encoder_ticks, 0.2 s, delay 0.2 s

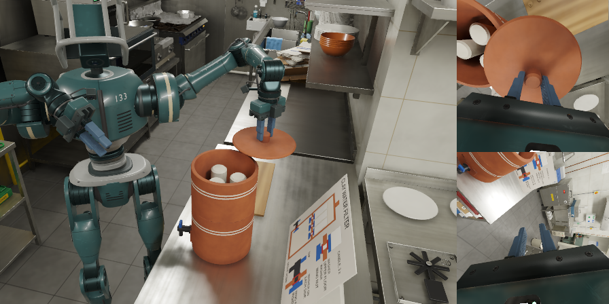R joints 118 42 -84 126 -98 58 -40, 419 -7 452, 57 58 -58, 40 41 82, 27. L joints 14 118 -5 102 -61 95 -150, 330 477 377, -1 1 -100, -37 93 1, 33. Torso joints 484. Base. Camera 1259 12 919, -81 30 -51, 32 95 4
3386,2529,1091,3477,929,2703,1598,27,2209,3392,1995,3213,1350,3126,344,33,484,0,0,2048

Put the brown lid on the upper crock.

3385,2531,1091,3478,929,2702,1597,27,2129,3417,2076,3243,1382,3096,404,0,485,0,0,2048
